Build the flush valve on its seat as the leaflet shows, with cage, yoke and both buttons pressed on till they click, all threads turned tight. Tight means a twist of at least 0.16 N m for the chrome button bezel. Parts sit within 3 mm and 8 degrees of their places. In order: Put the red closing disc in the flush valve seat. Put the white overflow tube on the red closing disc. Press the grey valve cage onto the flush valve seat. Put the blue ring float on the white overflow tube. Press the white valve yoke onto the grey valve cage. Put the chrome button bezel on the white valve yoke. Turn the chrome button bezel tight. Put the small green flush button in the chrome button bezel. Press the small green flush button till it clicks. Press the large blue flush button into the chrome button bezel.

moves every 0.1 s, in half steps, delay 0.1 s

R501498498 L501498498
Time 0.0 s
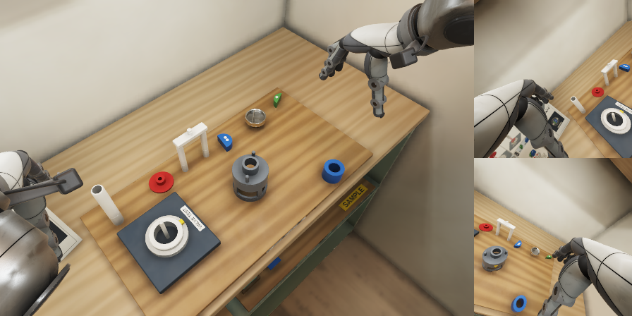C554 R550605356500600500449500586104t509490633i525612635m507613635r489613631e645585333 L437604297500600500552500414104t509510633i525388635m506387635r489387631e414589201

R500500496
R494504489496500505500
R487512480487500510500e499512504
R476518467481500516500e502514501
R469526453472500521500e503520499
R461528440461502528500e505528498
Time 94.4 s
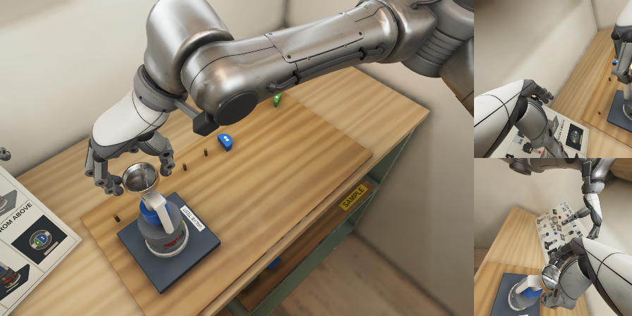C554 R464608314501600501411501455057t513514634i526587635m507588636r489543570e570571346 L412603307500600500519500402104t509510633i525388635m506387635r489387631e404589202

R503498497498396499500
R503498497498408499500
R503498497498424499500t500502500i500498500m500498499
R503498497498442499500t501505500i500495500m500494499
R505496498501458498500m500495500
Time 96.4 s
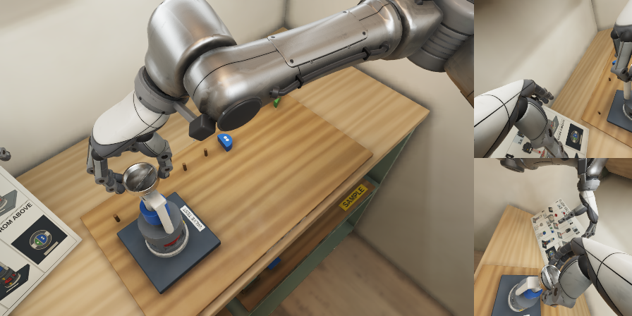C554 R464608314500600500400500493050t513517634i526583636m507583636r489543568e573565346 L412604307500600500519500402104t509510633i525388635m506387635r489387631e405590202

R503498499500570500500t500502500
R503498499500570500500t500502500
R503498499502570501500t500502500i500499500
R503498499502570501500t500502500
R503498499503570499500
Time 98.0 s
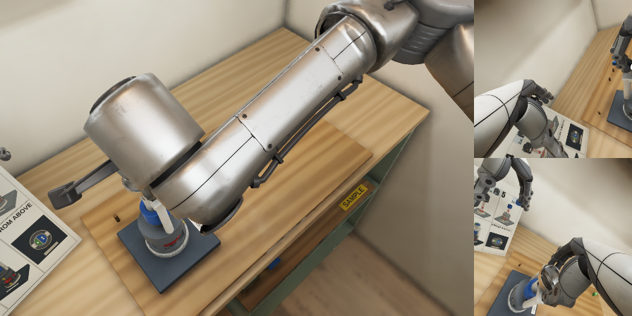C554 R464608314500600500449500586050t513517634i526583636m507583636r489543568e556555336 L412604307500600500519500402104t509510633i525388635m506387635r489387631e405589202

R504498500500468500500
R504498500500450500500t500499500i500502500m500502500
R504498500500434500500t500498500
R504498500498416499500t499496500i500503500m500503500e556530533
R504498500498402499500t500498500i500504500m500503500r500500501
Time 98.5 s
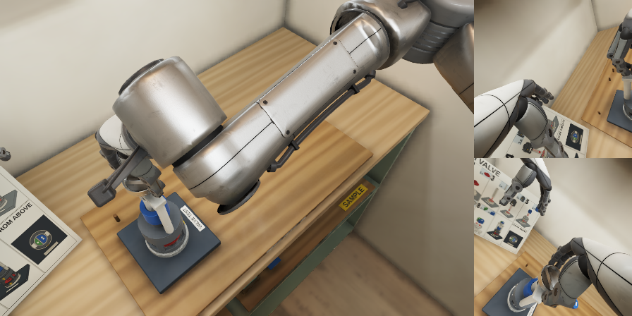C554 R464608314501600501417500556053t513515634i526584636m507585636r489543568e566560342 L412604307500600500519500402104t509510633i525388635m506387635r489387631e405589202

R504498500497396501500r500500502
R503498499497394501500
R502496501497394501500r500500502
R502496501497394501500
R503498499497394501500
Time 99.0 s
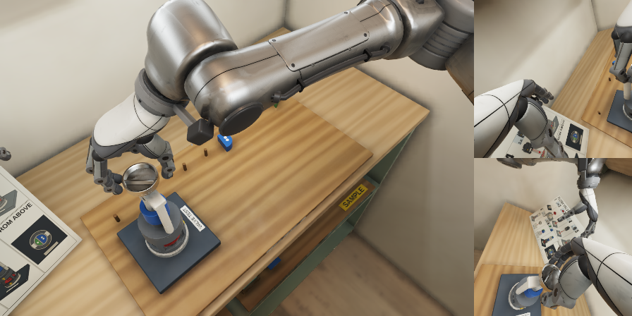C554 R464608314502600501404502473058t512513634i526588636m507588636r489543570e572566346 L412603307500600500519500402104t509510633i525388635m506387635r489387631e405589202

R503498497497398501500i500499500
R503498497497408501500
R503498497498422499500t500502500i500498500m500498500
R503498497499442497500t501505500i500495500m500495500
R504496495499460497500t501508500m500495500e455496474
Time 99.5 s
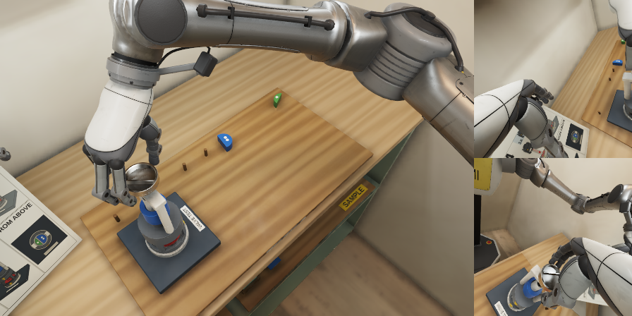C554 R464608314499600500464500407056t513514634i526587636m507587636r489543571e554576340 L411604307500600500519500402104t509510633i525388635m506387635r489387631e405589202

R503498497501480498500t501504500i500494500m500494500
R503498499501496498500t500499500i500494500m500494500
R505498498501510498500t500502499i499498499m500498499
R504498500500520500500t500504499r500500498
R504498501500532500500m500500499
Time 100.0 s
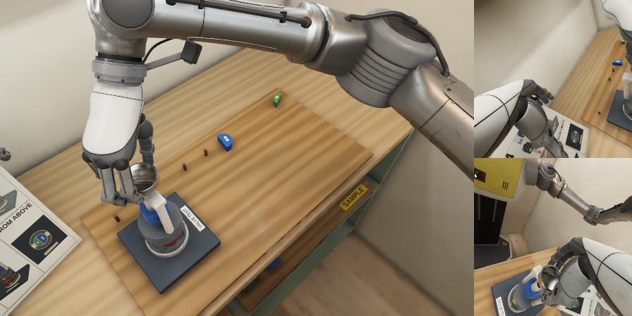C554 R464608314500600500471500404050t513516634i526581635m507582636r489543571e553575339 L412604307500600500519500402104t509510633i525388635m506387635r489387631e405589202

R504498501500544500500t500504500r500501497
R503498497499556502500
R503498497501566503500e553482523
R504496500499570502500
R504496500499570502500
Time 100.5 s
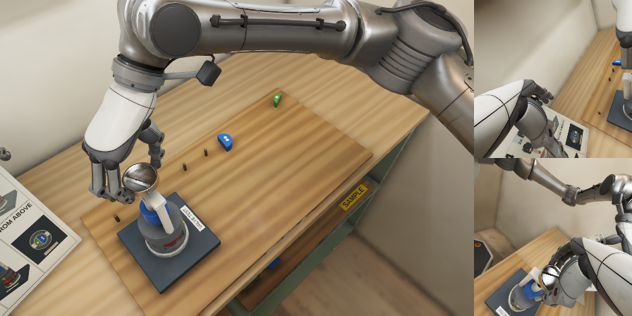C554 R464608314501600501430501429050t513517634i525582635m507583635r489544568e566571345 L412604307500600500519500402104t509510633i525388635m506387635r489387631e405589202

R503498499499570502500
R503498499501570503500e527462502
R503498499501570503500
R503498499499570502500
R503498499499570502500
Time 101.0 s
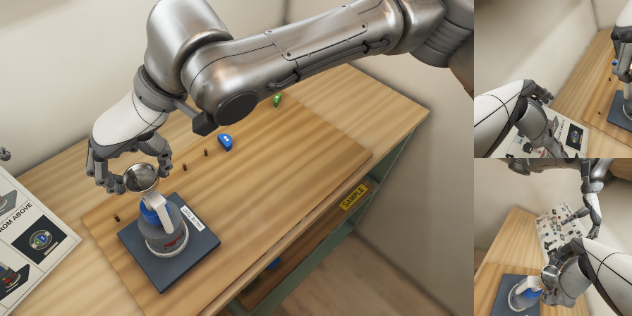C554 R464608314501600500401501487050t513517634i525583635m507583635r489544568e573562345 L412603307500600500519500402104t509510633i525388635m506387635r489387631e405589202

R503498499502570501500
R503498497502570501500
R503498497502570501500e465476480
R503498499500568500500
R503498499501568498500
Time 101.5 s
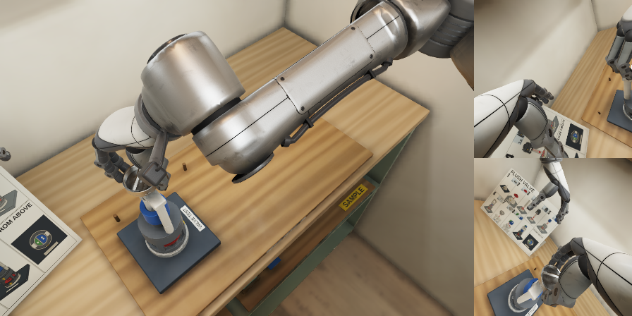C554 R464608314500600500413500550050t513517634i525583635m507583635r489544568e566556341 L412604307500600500519500402104t509510633i525388635m506387635r489387631e405589202

R503498499503560499500
R503498499503550499500
R504498500501538498500
R504498500501528498500e475488482
hold
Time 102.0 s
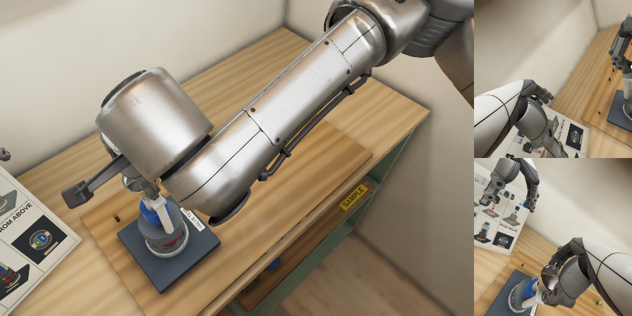C554 R464608314500600499443500582050t513517634i525582635m507583635r489544568e558553337 L412604307500600500519500402104t509510633i525388635m506387635r489387631e405589202

hold
R504498500500502500500
hold
hold
Rt499502500
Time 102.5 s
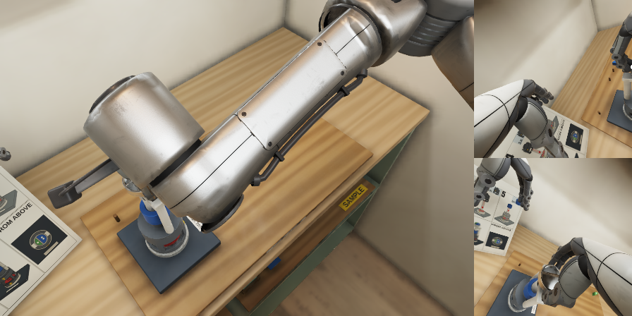C554 R464608314500600500449500586050t513517634i525582635m507583635r489544568e557552335 L412604307500600500519500402104t509510633i525388635m506387635r489387631e405589202

Rt500501500i500499500m500499500
Rt500499500i500501500m500501500
hold
Rt500499500i500501500m500501500
Rt500498500i500501500m500502500
Rt499497500i500503500m500503500
Rt499496500i500505500m500505500r500500501
Rr500499502
Rr500499503
Ri500502501
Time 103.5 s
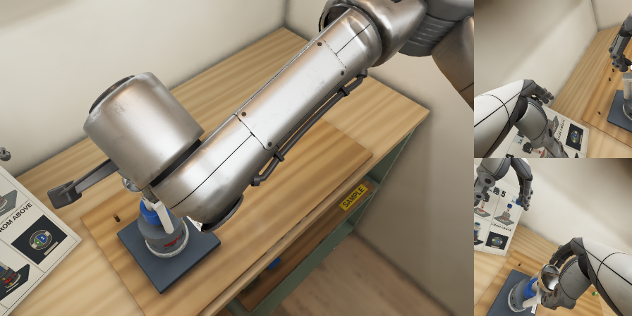C554 R464608314500600500449500586060t512512634i526588635m507589635r489544569e557552335 L412604307500600500519500402104t509510633i525388635m506387635r489387631e405589202

hold
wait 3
R503498499e491544512
Re485588522
Re479608520
Re477606510
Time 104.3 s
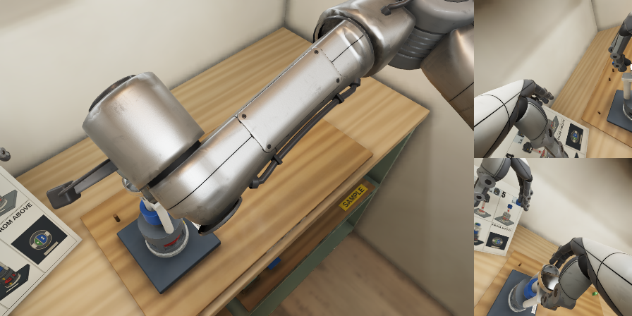C554 R464608314500600500448500586062t512512634i526590636m507589635r489543571e555560337 L412603307500600500519500402104t509510633i525388635m506387635r489387631e405589202

Re472606500
Re471606493
Re471588486
hold
Re495516496
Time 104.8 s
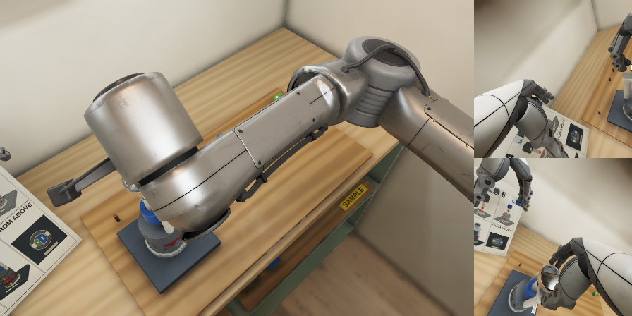C554 R464608314500600499448500586062t512512634i526590636m507590635r489543571e549586337 L412604307500600500519500402104t509510633i525388635m506387635r489387631e405589202

hold
hold
hold
Rt500502500i500498500m500498500
Rt500503500i500500499e503484503
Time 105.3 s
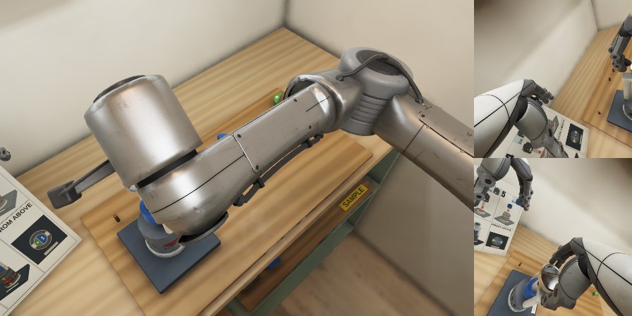C554 R464608314500600500448500586062t512512634i526590636m507589635r489543571e548588337 L412604307500600500519500402104t509510633i525388635m506387635r489387631e405589202

R503498499500486500500t500501500m500499500e522464515
R504496500500468500500t500501500i500500499m500499500e537454521
R506496500500450500500t500502499i500498500m500498499r500500499
R504498500499434502500t500500499m499500500r500500501e550506526
R503498499499416502500
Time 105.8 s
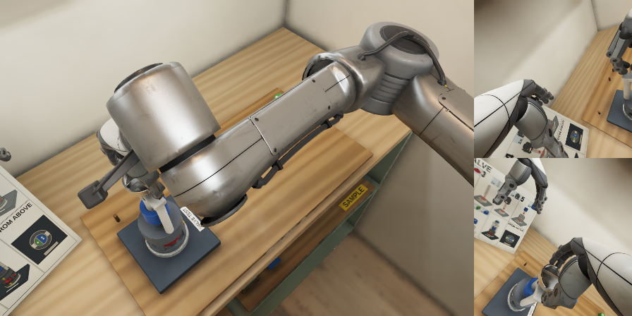C554 R464608314501600500423500563056t513515634i526588635m507587635r489543571e558582342 L412603307500600500519500402104t509510633i525388635m506387635r489387631e405589202

R504498500497400501500t500499500r500500501
R504498500497394501500
R504498500497394501500m501500500
R503496499499394502500
R502496501497394501500
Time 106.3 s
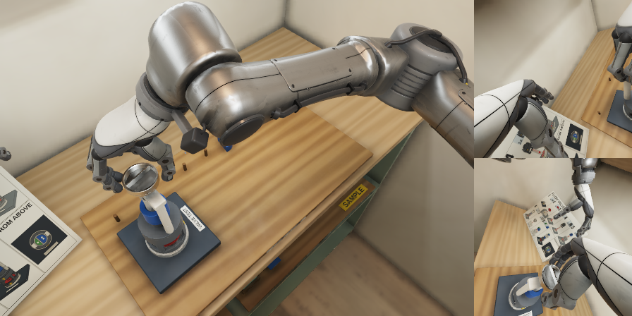C554 R464609314502600501402502483057t513514634i526587635m507588635r489543572e567585346 L412603307500600500519500402104t509510633i525388635m506387635r489387631e405589202

R502496501497394501500
R501496498497396501500
R503496497497408501500
R503498497497424501500t500502500i500498500m500498500
R503498497498442499500t501505500i500495500m500495500
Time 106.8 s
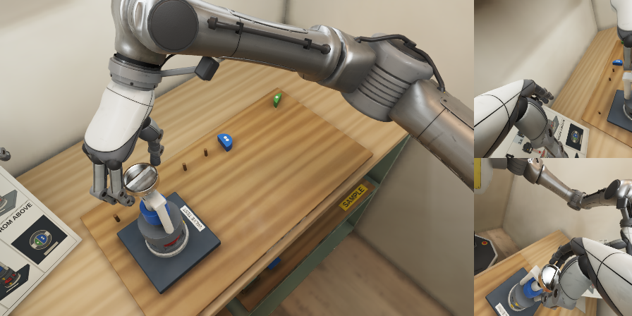C554 R464608314499600500459500409057t513514634i526587635m507587635r489543572e554586340 L411604307500600500519500402104t509510633i525388635m506387635r489387631e405589202

R503496497501460498500
R503498497501480498500t501504500i500495500m500495500
R503498497500496500500t500499500i500495500m500499500
R504498500500510500500i500499500
R504498500500520500500t500503500m500499500r500500499
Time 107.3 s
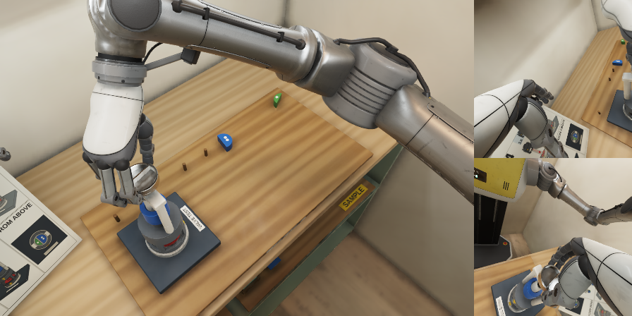C554 R464608314500600500473500404050t513516634i526582635m507583635r489543572e550585338 L412604307500600500519500402104t509510633i525388635m506387635r489387631e405589202

R504498500500532500500r500500497
R503498499500544500500
R503498499500556500500i500498500m500498500
R504498500499564502500r500501499
R504498500501568503500
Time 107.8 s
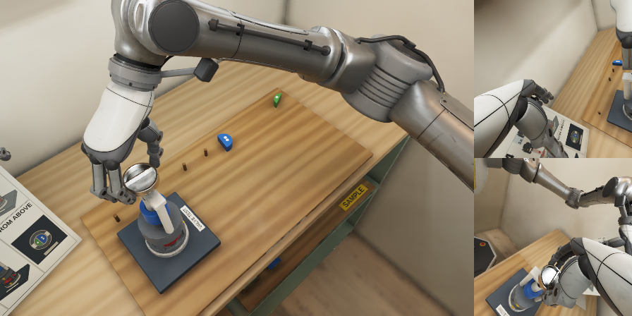C554 R464608314501600500439501420049t513517634i526582635m507583636r489543569e557586342 L412604307500600500519500402104t509510633i525388635m506387635r489387631e405589202

R504500500499570502500r500500499
R503500499499570502500i499498500
R503498499499570502500
R504498500502570501500
R504500500502570501500
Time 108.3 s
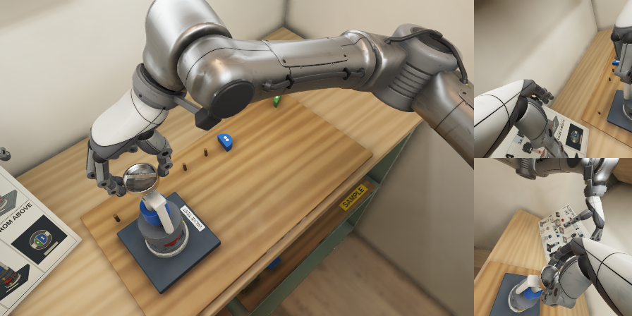C554 R464608314501600500402501480049t513517634i526582636m507583636r489544568e568585347 L412604307500600500519500402104t509510633i525388635m506387635r489387631e405589202

R503500499500570500500
R503498499500570500500e485482494
R504498500502570501500
R504498500502570501500
R503498499502570501500
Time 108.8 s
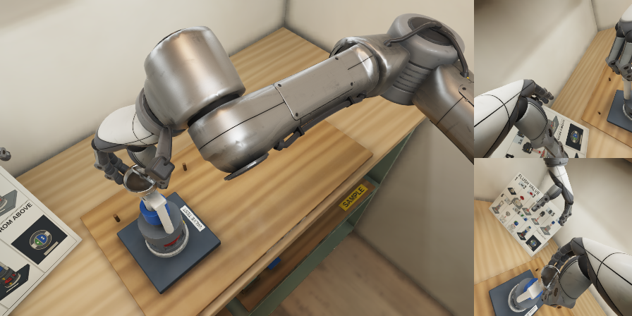C554 R464608314500600499407500538049t513517634i526583636m507583636r489544568e565581346 L412604307500600500519500402104t509510633i525388635m506387635r489387631e405589202

R503500499501568498500
R504498500501562498500
R503498499503550499500e462466476
R503498497503536499500e479452483
R505498498501526498500e486454486
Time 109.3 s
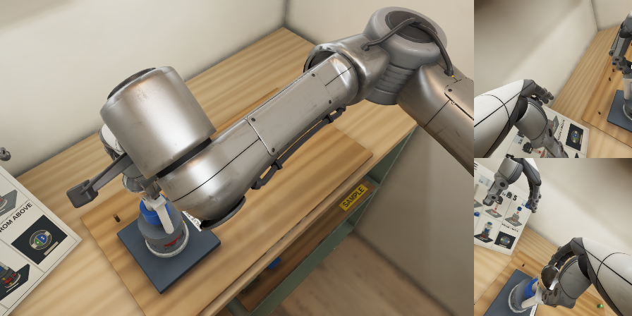C554 R464608314499600500443500582049t513517634i526582636m507583636r489544568e554573340 L412604307500600500519500402104t509510633i525388635m506387635r489387631e405589202

R504498500501516498500
hold
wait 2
Rt500501500i500499500m500499500
Rt500499500i500499500m500500501
R504498500500486500500i500501500m500501500
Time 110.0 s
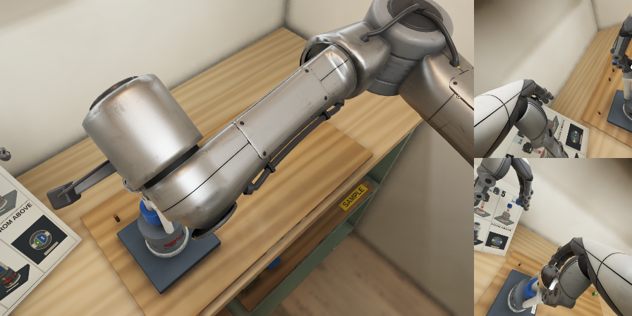C554 R464608314500600500449500586049t513517634i526583636m507583636r489544568e553570339 L412604307500600500519500402104t509510633i525388635m506387635r489387631e405589202

R504498500500470500500t500499500
R504498500500452500500t500499500i500502500m500501499
R503500499500436500500t500498500m500502500
R503498499497420501500t500497500i500503500m500504500e556520528
R504498500497404501500t500498500i500504500m500504500r500500501
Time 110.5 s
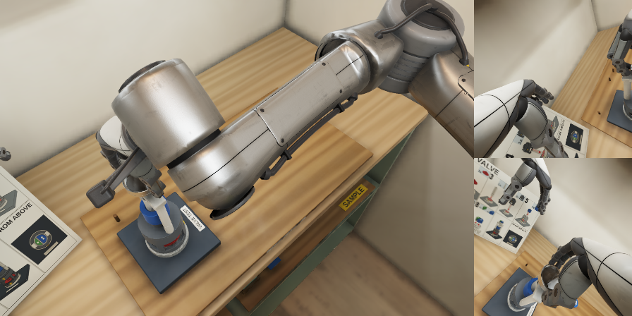C554 R464608314501600501423500564053t513515634i526585636m507585636r489544568e560572342 L412603307500600500519500402104t509510633i525388635m506387635r489387631e405589202

R504498500499398502500i500503500r500500502
R504498501499400502500i500501500r500500503
R502496501497412501500m500500499
R503496499497428501500t500503500i500498500m500497500r500500502
R503496499497446501500t501506500i500495500m500494500
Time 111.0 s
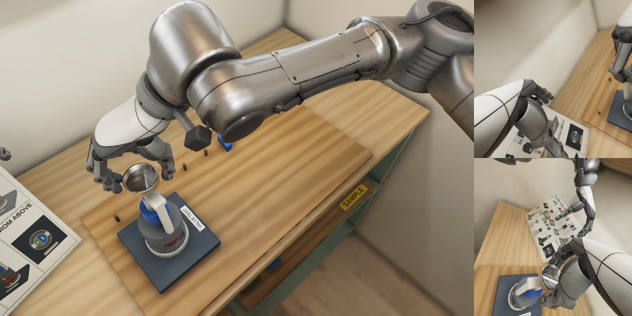C554 R464609314501600501403501475058t513514634i526588636m507588635r489544571e570577347 L412604307500600500519500402104t509510633i525388635m506387635r489387631e405589202

R503498499497462501500t501509500m500491500
R503498499497480501500t501504500i500495500m500494500
R504498500500496500500t500499500i500494500m500499500
R504498500500510500500t500502499i500498499m500498499
R503498499500520500500r500500498
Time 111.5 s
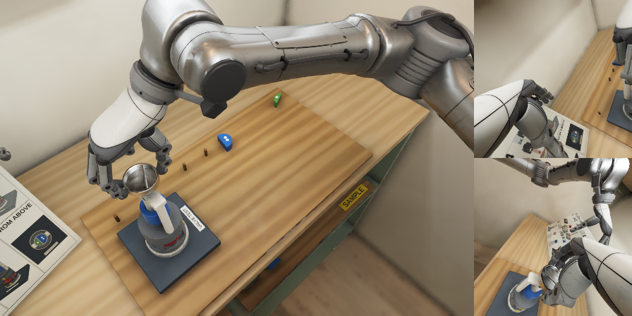C554 R464608314500600500411500454050t513516634i526582636m507583636r489544571e569579347 L412604307500600500519500402104t509510633i525388635m506387635r489387631e405589202

R504498500500530500500t500504500r500500497
R504498500500540500500
R503498499500552500500r500500498
R503498499500560500500
R503498499502564501500
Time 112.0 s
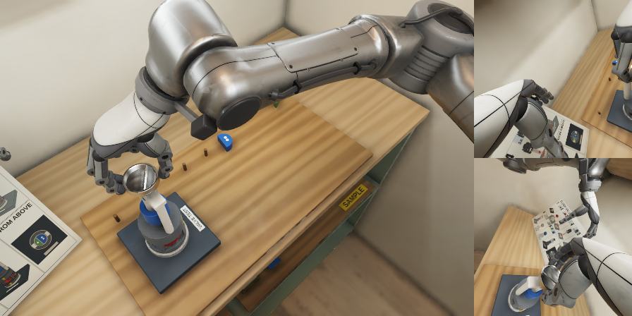C554 R464608314501600500401501489049t513517634i526582635m507583635r489544568e570576347 L412603307500600500519500402104t509510633i525388635m506387635r489387631e405589202

R503498499502564501500
R503498499500556500500
R503498499500546500500
R505500498502536501500
R505498498502526501500
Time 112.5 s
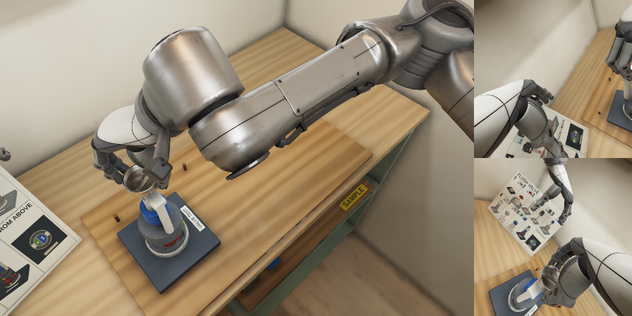C554 R464608314500600499407501536049t513517634i526582635m507583635r489544568e567573345 L412604307500600500519500402104t509510633i525388635m506387635r489387631e405589202

R503498499
R503498499500504500500
R504498500
hold
Rt501504499i499498500m499496499
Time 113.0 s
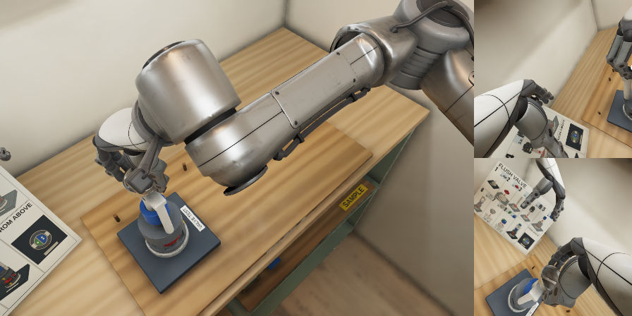C554 R464608314500600500412500547049t513517634i526583635m507583635r489544568e565573345 L412604307500600500519500402104t509510633i525388635m506387635r489387631e405589202

Rt501511499i499495500m499494499r500501499
Rt502518497i499491499m499490498r500501497
Rt502520497i499490499m500489498
Rt502521496i499489498m500488497r500500497
Rt502521496r500501497
Rt502521496
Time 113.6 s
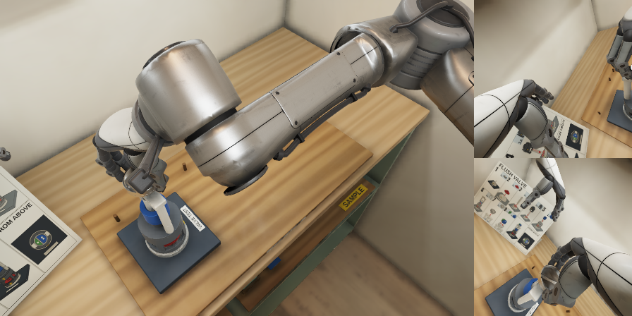C554 R464608314500600500412500547046t513519634i526581635m507581635r489545564e565573345 L412604307500600500519500402104t509510633i525388635m506387635r489387631e405589202

Rt502521496r500501497
Rt502521496r500501498
Rt502521496
R504498500500504500500t502521496r500501499
R504498500500508500500t502521496
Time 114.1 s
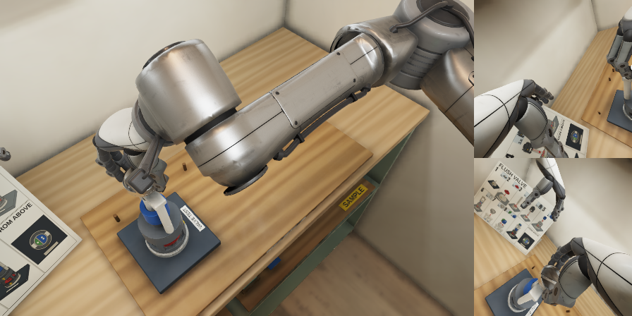C554 R464608314500600500412500548046t513519634i526581635m507581635r489547561e565572345 L412604307500600500519500402104t509510633i525388635m506387635r489387631e405589202

R504498500500514500500t502521496
R504498500500518500500t502521496
R504498500500522500500t502521496e486490492
R504498500500526500500t502521496
R504498500500528500500t502521496
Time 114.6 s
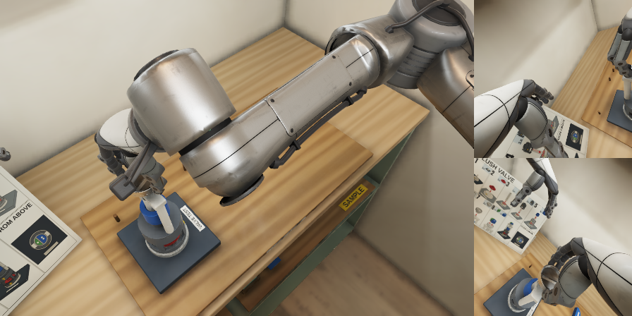C554 R464608314500600500422500562046t513519634i527581635m507581635r489547560e562570343 L412604307500600500519500402104t509510633i525388635m506387635r489387631e405589202

R504498500500528500500t502521496
R504498500500528500500t502521496
R504498500501528498500t502521496
R503498499501524498500t502521496
R503498497500520500500t502521496i497490499
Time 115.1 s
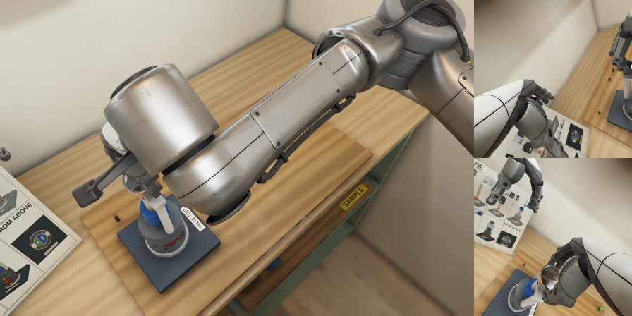C554 R464608314500600500437500578046t513519634i527581635m507581635r489547560e558569341 L412604307500600500519500402104t509510633i525388635m506387635r489387631e405589202

R503498497500516500500t502521496
R503498499500512500500t502521496
R503498499500508500500t502521496i498489498
Rt502521496
Rt502521496
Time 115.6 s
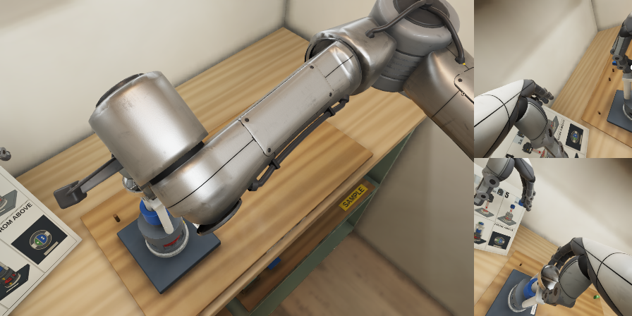C554 R464608314500600500446500584046t513519634i526581635m507581635r489547560e555568339 L412604307500600500519500402104t509510633i525388635m506387635r489387631e405589202

Rt502521495
Rt501516497i499492499m500492498
R505498498500498500500t500505500i500497500m500497500
R505498498500494500500t500500501i500501500m500501500
R503498499500492500500t500499500
R503498499500492500500i499501500m500501500
Rt500499500m500501500
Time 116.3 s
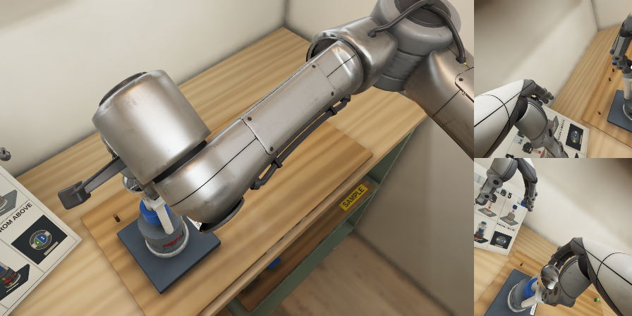C554 R464608314500600500442500582049t513517635i526583636m507583635r489547560e555569340 L412604307500600500519500402104t509510633i525388635m506387635r489387631e405589202

Rt500497500i500503500m500503500
R503490499t499494500i500507500m500507500r500499503
R504482500t499494500i500509500m500508500r500497506
R504470500i500506500r500497507
R504464500i500502500r500498507e501478496
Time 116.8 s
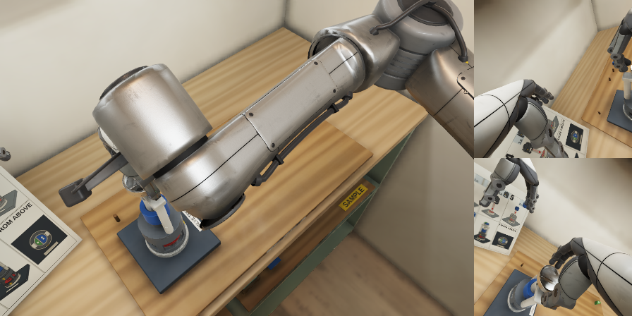C554 R464606314500600500441500580064t512511634i526591636m507590636r489545565e556567339 L412604307500600500519500402104t509510633i525388635m506387635r489387631e405589202

R503466499e501478496
R503472499r500500503
R503484499r500500502
hold
hold
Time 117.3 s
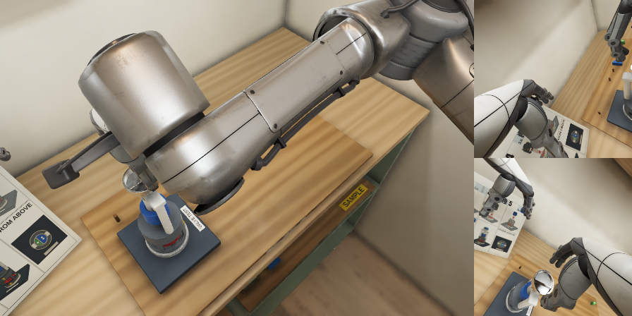C554 R464599314500600500441500581066t512510634i526592636m507592636r489543571e556563339 L412604307500600500519500402104t509510633i525388635m506387635r489387631e405589202

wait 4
Ri499501500m500499500
Rt499496501i497506501m499487496
Rt498488500i494513500m498468480
Rt497483499i493517499m499461460
Rt498485498i494513498m501470456
